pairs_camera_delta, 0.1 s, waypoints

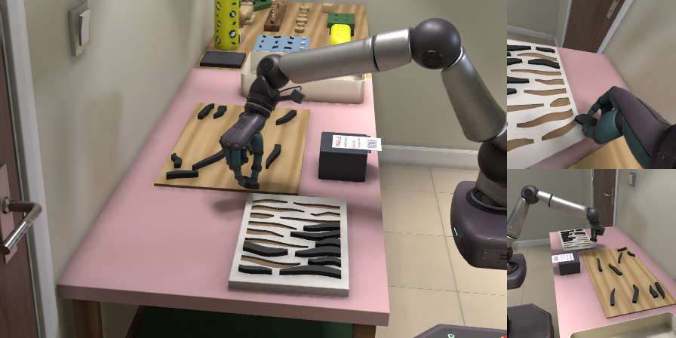R -13 19 1619, 9 95 30, -76 26 -60, 10, tips 15 29 124, 15 62 126, 6 45 63, -10 43 56, -22 42 51. Base. Camera 774, 2 -91 -42

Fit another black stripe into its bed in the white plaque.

position x=+14 y=+23 z=-38 rotation rx=+0.5 ry=-19.4 rz=-9.2 grip=-10 thumb thumb_x=+1 thumb_y=+9 thumb_z=-2 index index_x=+2 index_y=-9 index_z=-3 middle middle_x=+0 middle_y=+0 middle_z=+0 ring ring_x=+0 ring_y=+0 ring_z=+0 little little_x=+1 little_y=-1 little_z=+1
